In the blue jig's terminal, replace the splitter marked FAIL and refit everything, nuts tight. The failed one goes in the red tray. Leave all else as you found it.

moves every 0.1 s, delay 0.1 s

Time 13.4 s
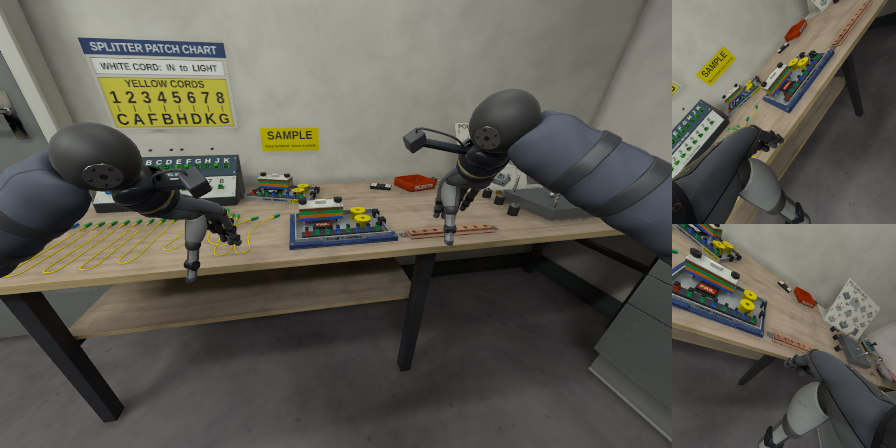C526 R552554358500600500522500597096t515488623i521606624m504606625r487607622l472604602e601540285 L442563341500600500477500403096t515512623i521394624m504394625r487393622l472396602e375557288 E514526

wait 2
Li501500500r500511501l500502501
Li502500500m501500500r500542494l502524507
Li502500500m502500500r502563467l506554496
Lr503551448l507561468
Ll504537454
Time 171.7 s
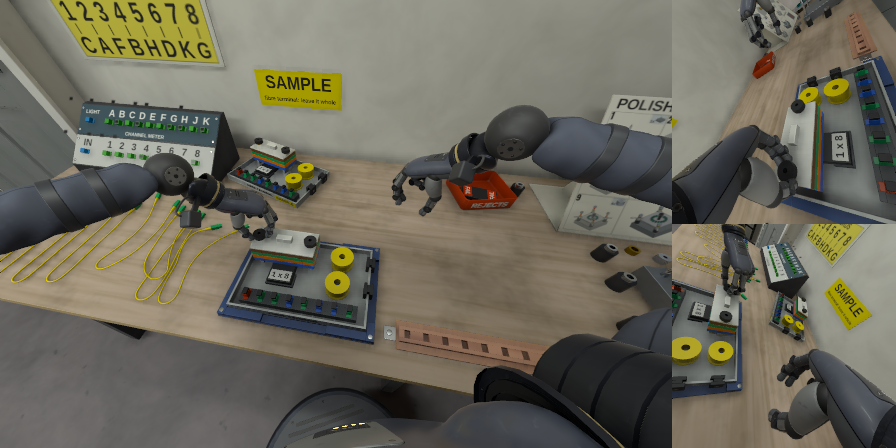C548 R539591346500600500428500570040t514519624i524574625m506574625r490540566l479539560e625546287 L451612342500600500404500473022t515472625i523435626m506434625r490457556l478458551e381556274 E485548

L500500500501527499500
L501500500501510500500
hold
L500499500
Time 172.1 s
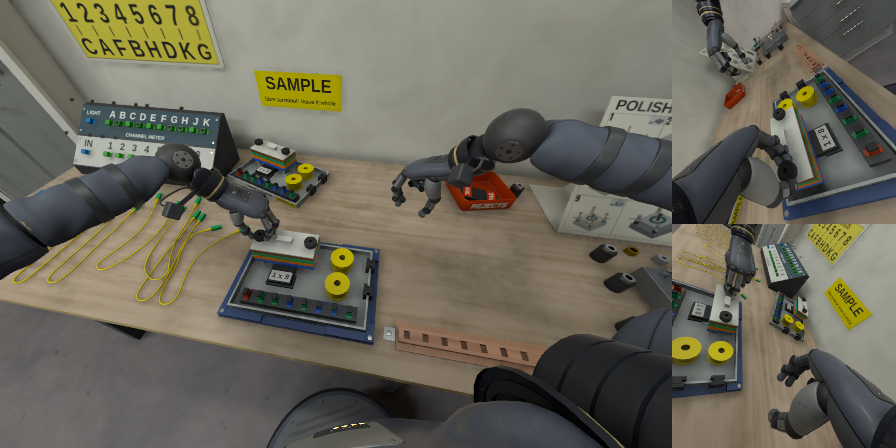C548 R539592346500600500428500570040t514519624i524574625m506574625r490540566l479539560e625546287 L451613342500600500400500497022t515472625i523435626m506434625r490457556l478458551e384559278 E485548

L500500500500505500500
L499500500500525500500t498485496
L500500500500544500500e533503529
L501500501500553500500
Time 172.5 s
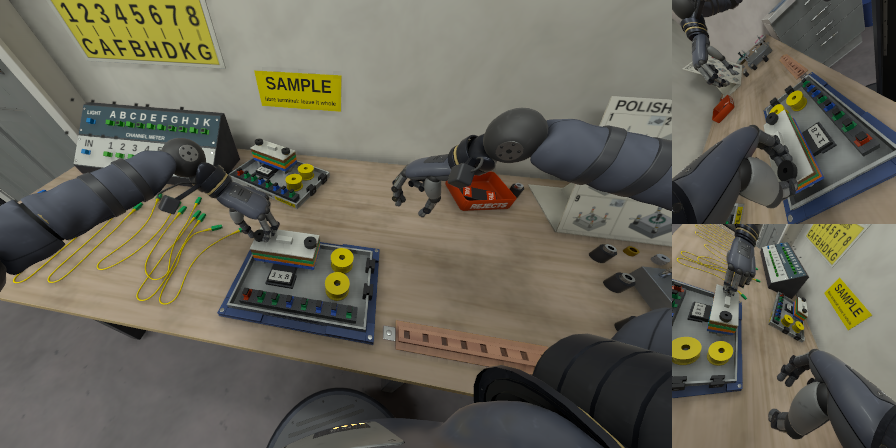C548 R539591346500600500428500570040t514519624i524574625m506574625r490540566l479539560e626546288 L451613342501600500405500531022t515472625i523435626m506434625r490457556l478458551e391560284 E485548

L501500500500549501500
L501500500500530501500
hold
hold
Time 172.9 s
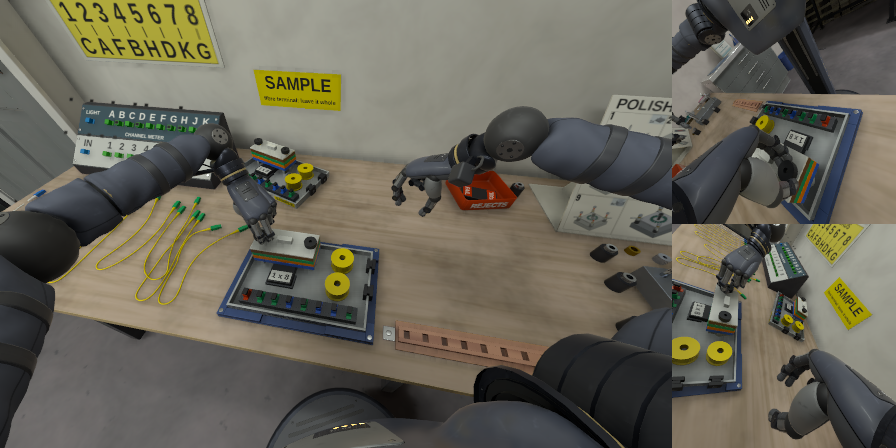C548 R539591346500600500428500570040t514519624i524574625m506574625r490540566l479539560e625546287 L451612342500600500429500571022t516472625i523435626m506435625r490457556l478458551e402560292 E485548

hold
Lt497488497i500506498m500505498
Lt499496499i500502499m500502499
Lt500501500i500499500m500499500
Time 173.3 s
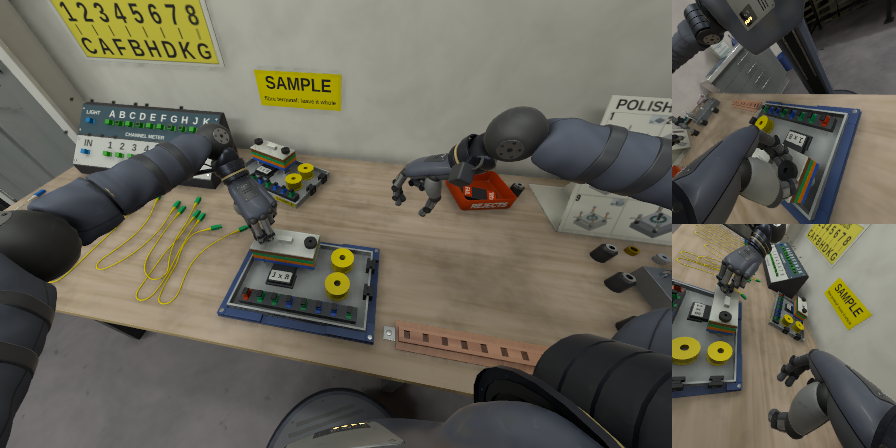C548 R539591346500600500428500570040t514519624i524574625m506574625r490540566l479539560e625546287 L451612342500600500429500570024t517473625i524434625m506434625r490457556l478458551e403560292 E485548

Lt500502500i499498500m500498500
Lt499503500i499497500m500497500
Lt499504500i500496500m500496500
Lt499505500i500494500m500494500r500502504l500502504
Li501496500m500496500r500501504l500501503
